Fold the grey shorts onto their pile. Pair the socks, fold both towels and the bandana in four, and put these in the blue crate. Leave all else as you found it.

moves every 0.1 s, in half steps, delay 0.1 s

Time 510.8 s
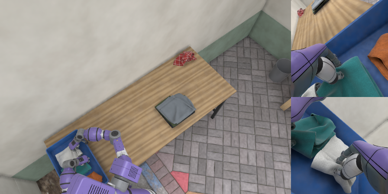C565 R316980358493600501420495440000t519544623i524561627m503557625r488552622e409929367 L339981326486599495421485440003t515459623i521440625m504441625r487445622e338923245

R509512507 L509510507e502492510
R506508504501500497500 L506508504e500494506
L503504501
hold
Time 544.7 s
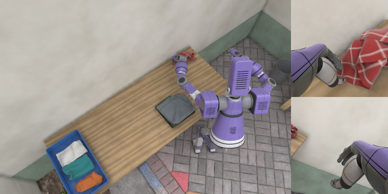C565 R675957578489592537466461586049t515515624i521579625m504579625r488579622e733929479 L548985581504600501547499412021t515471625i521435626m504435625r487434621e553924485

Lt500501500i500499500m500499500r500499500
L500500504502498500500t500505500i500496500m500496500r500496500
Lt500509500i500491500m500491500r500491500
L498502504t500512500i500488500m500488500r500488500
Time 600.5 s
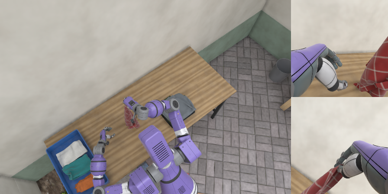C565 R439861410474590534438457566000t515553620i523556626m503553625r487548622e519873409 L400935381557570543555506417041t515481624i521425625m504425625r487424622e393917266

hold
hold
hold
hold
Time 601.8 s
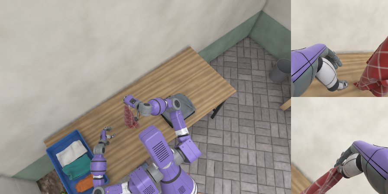C565 R440856410468590530429457555000t515553620i523556626m503553625r487548622e521872410 L401936381557570543555506417041t515481624i521425625m504425625r487424622e392916266

R504494501500476500500 L502504501
R506496499500478500500 L502504501
R506498499500478500500 L503504500
R504498501500476500500 L504504501
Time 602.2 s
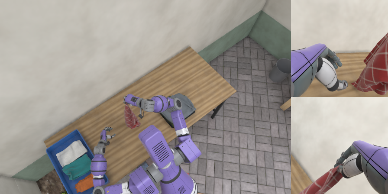C565 R440854409464590524420457542000t515553620i523556626m503553625r487548622e524875411 L401937381557570543555506417041t515481624i521425625m504425625r487424622e393917266

R504498501500476500500m502489494 L503504502
R504498501500478500500 L503504502
R506498499500476500500 L503504500
R506498499500476500500 L503504500
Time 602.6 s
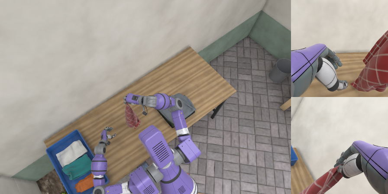C565 R441854409460590518414457528000t515553620i523555626m504554625r487548622e526878413 L402938381557570543555506417041t515481624i521425625m504425625r487424622e393917266

R504498501499476502500 L503504500
R504500501498478499500 L502504501
R504500501498478499500 L502506501
R503500500500476500500 L503506500
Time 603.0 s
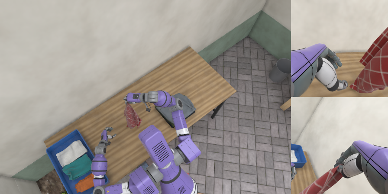C565 R442854409458590510410457512000t515553620i523555626m504554625r487548622e527880413 L402939381557570543555506417041t515481624i521425625m504425625r487424622e393918266

R503500500500476500500 L503504500
R504500501500476500500 L502504501
R504500501500478500500 L502504501
R504500501500478500500 L503504500
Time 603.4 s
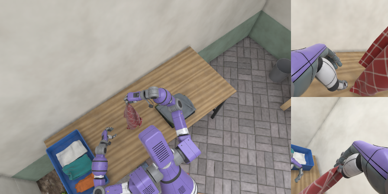C565 R443854409457590503410457496000t515553620i523555626m504554625r487548622e526882413 L403940382557570543555506417041t515481624i521425625m504425625r487424622e393918266

R503500500500476500500 L503504500
R503500500500476500500 L503504500
R504500501500478500500 L503504502
R506500499500478500500 L503504502
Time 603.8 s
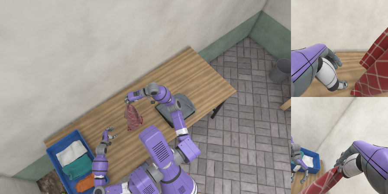C565 R444854408457590495412457481000t515553620i523555626m504554625r487548622e524883413 L404941382557570543555506417041t515481624i521425625m504425625r487424622e393918266

R504502498500476500500 L502506501
R503502500500476500500 L503506500
R504500501498478499500 L503506500
R504500501500478500500 L503504500
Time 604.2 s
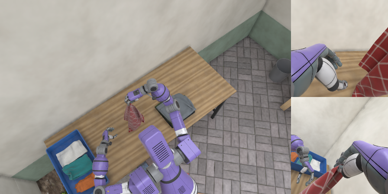C565 R445854408458590488417457466000t515553620i523555626m504554625r487548622e522883412 L404942382557570543555506417041t515481624i521425625m504425625r487424622e393919266

R503502500500476500500 L503504500
R503502500500476500500 L502504501
R503500500500478500500 L503506502
R503500500501478498500
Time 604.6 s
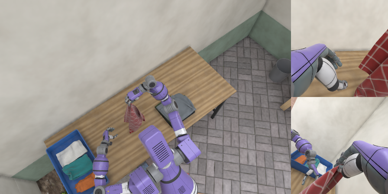C565 R446854408461590481424457452000t515553620i523555626m504554625r487548622e518881411 L405943382557570543555506417041t515481624i521425625m504425625r487424622e393919266

R503502500501476498500 L503504500
R503504500500476500500 L503504500
R503504500500478500500
R503504500500478500500 L502502501
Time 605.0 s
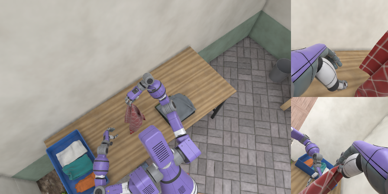C565 R447855407465590474433457439000t515554619i523555626m504554625r487548622e515878409 L405944382557570543555506417041t515481624i521425625m504425625r487424622e394920266

R502506501501480498500 L502502501
R500518500501486498500
R500528500500490500500 L500502500
R502528501498494499500
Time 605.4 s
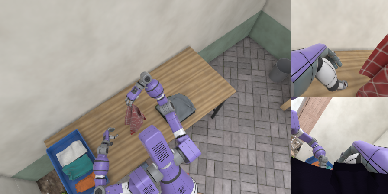C565 R447858407469590471441458431000t515554619i523555626m504555626r487548622e511876407 L405944382557570543555506417041t515481624i521425625m504425625r487424622e394920266

R502520501498496499500
R500510500500498500500
R500504500
hold
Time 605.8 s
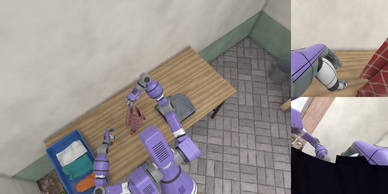C565 R447861407470590470443457430000t515554619i523555626m504555626r487548622e511879408 L405944382557570543555506417041t515481624i521425625m504425625r487424622e394920266

hold
hold
hold
hold
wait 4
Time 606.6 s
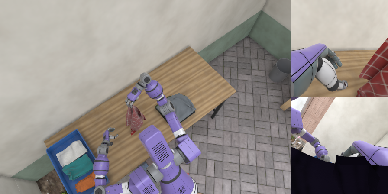C565 R447861407470590470443457430000t515554619i523555626m504555626r487548622e511880408 L405944382557570543555506417041t515481624i521425625m504425625r487424622e394920266

hold
hold
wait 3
L501502508500504497500
L503506520500508493500
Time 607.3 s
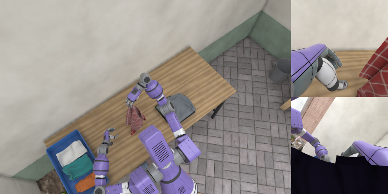C565 R447861407470590470443457430000t515554619i523555626m504555626r487548622e511880408 L406944382558570543555506417041t515481624i521425625m504425625r487424622e394920266

L505510529504510488500
L507512533504514485500
L512514537503516482500
L516516538505516481500
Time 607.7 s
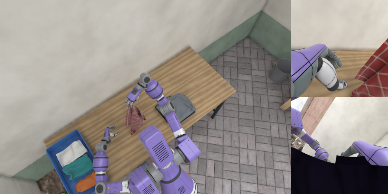C565 R447861407470590470443457430000t515554619i523555626m504555626r487548622e511880408 L407946389568563538547503412041t515481624i521425625m504425625r487424622e394924273

L522518537506516482500
L526520535505516484500t500498500i500502500m500502500r500502500
L534520531503512487500t500496500i500501500m499500500
L538520526502506494500t501489499i500505500m500502500
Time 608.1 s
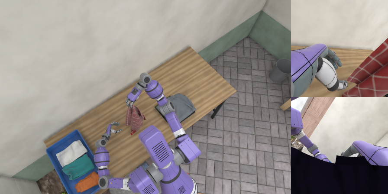C565 R447861407470590470443457430000t515554619i523555626m504555626r487548622e511880408 L413950396580552531536500407039t515480624i521426625m504425625r487425622e398932285

L543520526501502498500t500499500i500500501m500499500
L546520522t500494499i500504500m500503500e508508516
L544516521t499505501i500499500m500501501e506504512
L535512517
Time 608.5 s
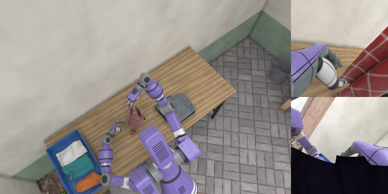C565 R447861407470590470443457430000t515554619i523555626m504555626r487548622e511879408 L423954401581550530534500406031t515474624i521429625m504427625r487426622e400935290

L529510512
L521506506
L510502503
hold
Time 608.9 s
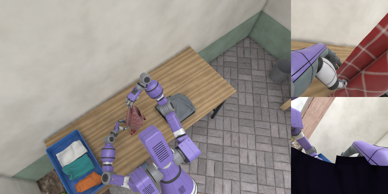C565 R447861407470590470443457430000t515554619i523555626m504555626r487548622e511880408 L428956404581550530535500406036t515479625i521427625m504427626r487426622e402936292

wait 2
Lt500497499i500501500m500501499r500503500
Lt501492498i500503499m500503499
Lt500496500i500505500m500505500r500505500
Lt500496500i500502500m500501500
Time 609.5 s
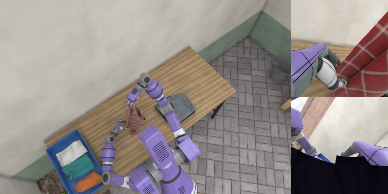C565 R447861407470590470443457430000t515554619i523555626m504555626r487548622e511879408 L428956404581550530535500406030t515474623i521429625m504429625r487429622e402936292

Lt501485496i500509498m500504499
Lt500501500i500499500m500501500
Lt501493498i500504499m500504499r500503500
Lt499507503i500497502m500500501
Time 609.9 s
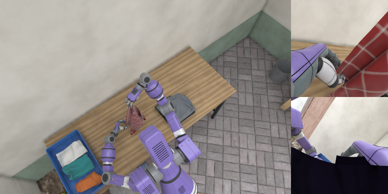C565 R447861407470590470443457430000t515554619i523555626m504555626r487548622e511879408 L428956404581550530535500406019t515467623i521434624m504432625r487432622e402936292

Lt500501500i500500501
Lt501488496i499507498m500504499
Lt500499500i500501500m500501500
Lt501491498i500506499m500503499
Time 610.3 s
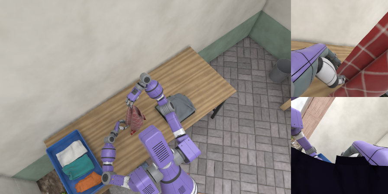C565 R447861407470590470443457430000t515554619i523555626m504555626r487548622e511879408 L428956404581550530535500406013t516464622i521437624m504434625r487434622e402936292

Lt499508503i500497501m500500501r500502500
Lt500503501i500500501r500503500
Lt501492497i500505498m500504499
Lt500503501i500499500m500501500
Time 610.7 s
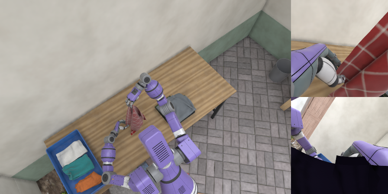C565 R447861407470590470443457430000t515554619i523555626m504555626r487548622e511879408 L428956404581550530535500406016t515467623i521436625m504435625r487436622e402936292

Lt500494499i500504499m500502499
Lt499508503i500497502m500500501
Lt499502502i500502501m500503501r500503500
Lt500501500i500499500m500500501r500504500
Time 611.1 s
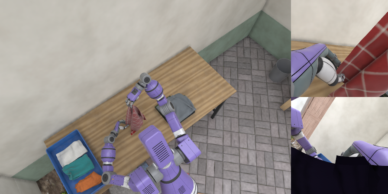C565 R447861407470590470443457430000t515554619i523555626m504555626r487548622e511879408 L428956404581550530535500406011t515465624i521438625m504437625r487437622e402936292

Lt501488497i500506498m500504499r500502500
Lt500499500i500501500m500502500
Lt499500501i500502501m500504500r500502500
Lt499504502i500501501
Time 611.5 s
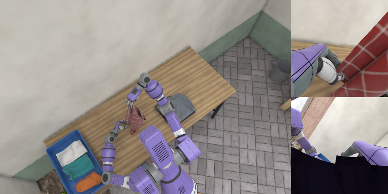C565 R447861407470590470443457430000t515554619i523555626m504555626r487548622e511879408 L428956404581550530535500406005t516461623i521441625m504441625r487440622e402936292

Lt500496499i500502499m500502499r500505500
Lt500501500i500502500m500501500r500501500
Lt501491497i500505499m500503499r500505500
Lt500500501i500500501m500501501r500503500
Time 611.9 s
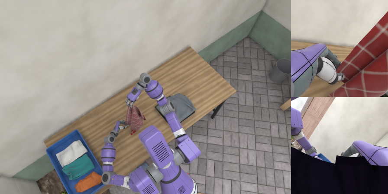C565 R447861407470590470443457430000t515554619i523555626m504555626r487548622e511879408 L428956404581550530535500406003t515461624i521443625m504443625r487444622e402936292

Lt500498501i500504500m500504500r500505500
Lt500499501i500504500m500504500r500506500
Lt500496500i500505500m500505500r500506500
Lt500494500i500505500m500505500
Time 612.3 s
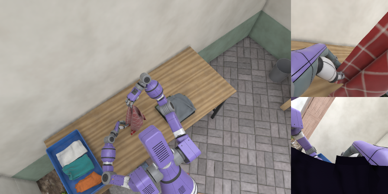C565 R447861407470590470443457430000t515554619i523555626m504555626r487548622e511879408 L428956404581550530535500406000t515460625i521446626m504447625r487450622e402936292

Li500506499m500505500
Lt500493499i500507498m500505500
Lt502481492i499513495m500506496
Lt504463484i497522490m501512494
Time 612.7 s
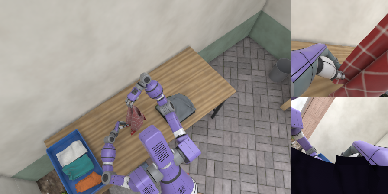C565 R447861407470590470443457430000t515554619i523555626m504555626r487548622e511879408 L428956404581550530535500406000t515460626i522448626m504450627r487453622e402936292

Lt506453475i496528486m502515492
Lt505456476
hold
hold
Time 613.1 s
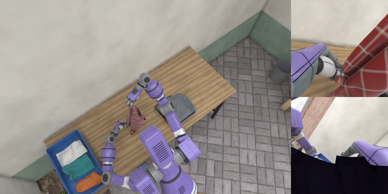C565 R447861407470590470443457430000t515554619i523555626m504555626r487548622e511880408 L428956404581550530535500406000t515455625i522447626m503454625r487453622e402936292

Li496529485
hold
hold
Lt506459476
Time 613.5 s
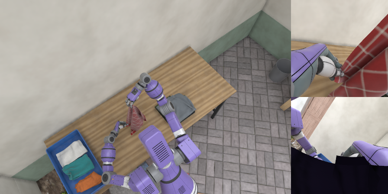C565 R447861407470590470443457430000t515554619i523555626m504555626r487548622e511880408 L428956404581550530535500406000t515454625i522447626m503454625r487453622e402936292

hold
hold
hold
R499498504499502502500 L490494497499500502500
R500496510 L478488493498498506500
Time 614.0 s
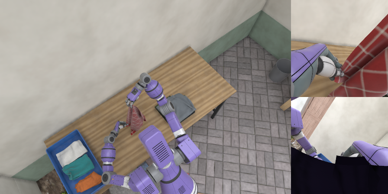C565 R447861407470590470443457430000t515554619i523555626m504555626r487548622e511880408 L428956404581550530535500406000t515454625i522447626m503454625r487453622e402936292

R499496514498506503500 L467480487498496509500
R498494519496508505500 L459476484499496512500
R499496522496508505500 L453472482497496513500
R497494523498508506500 L451466482498496516500
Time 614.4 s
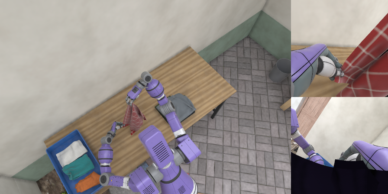C565 R447860411466589469441454434000t515554619i523555626m504555626r487548622e512879408 L420951401576557531537501407000t515454625i522447626m503454625r487453622e399933289

R496496525497510508500 L452464484498496516500
R498496526495510506500 L451462485496494515500
R499498524496510505500 L454464485496494515500
R497498523498510506500 L453462486498496516500
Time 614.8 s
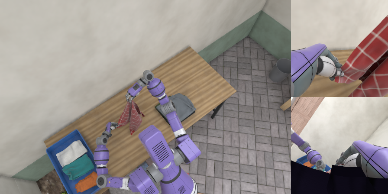C565 R446859416459586469439449439000t515554619i523555626m504555626r487548622e514879409 L409944397568565533541504409000t515454625i522447627m503454625r487453622e395926286

R496500525497510508500 L453460486498496516500
R498500526495510506500 L453460486496494515500
R498500526495510506500 L457458487496494515500e488464493
R496500525495512506500 L456456489498496516500e488464496
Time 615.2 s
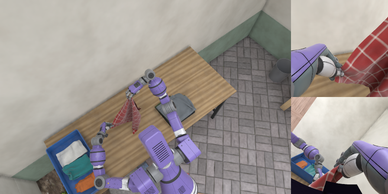C565 R445859422453583470437445445000t515554619i523555626m504555626r487548622e515880409 L399936395559573534543507410000t515454625i522447627m503454625r487453622e393920284

R496502525495512506500 L456454489498496516500
R499504524497510508500 L456456489496494515500
R499504524497510508500 L457452490498494516500
R498504526495510506500 L460452492497496518500
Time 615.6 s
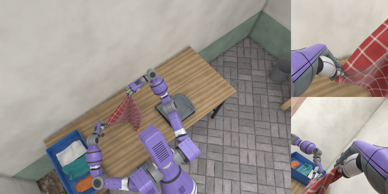C565 R444859427447580472436440452000t515554619i523555626m504555626r487548622e517882410 L388926392549580535546510412000t515454625i522447627m503455625r487453622e390913283

R495504526496510505500 L464450495497496518500
R497504528495512506500 L464448498498494516500
R497506528495512506500e516512505 L467448500498494516500
R497508528497512508500 L469446501495494519500
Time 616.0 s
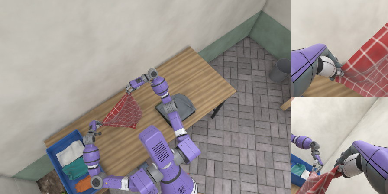C565 R443860433441576474435436460000t515554619i523556626m504555626r487548622e518883411 L380915391537586535548515413000t515454625i522447627m503455625r487453622e389907285

R497512530496514509500 L470442502495494519500
R494516531494514508500 L470444503495492519500
R493518532495512506500t505521487 L469442504497492520500
R493518532497512508500m501485492 L472440507497494520500
